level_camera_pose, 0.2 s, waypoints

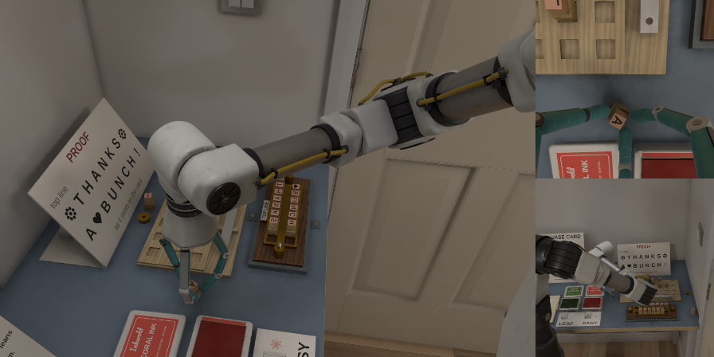R -95 658 482, 0 100 0, 80 0 -60, 23, tips 0 -27 199, 12 7 200, -11 7 200. Base. Camera 691, 3 64 77, 100 -5 0
R476665370500600500580500440023t500500500i500500500m500500500 B500500500

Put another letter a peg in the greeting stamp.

R476664370500600500580500440015t500509500i494496500m506496500
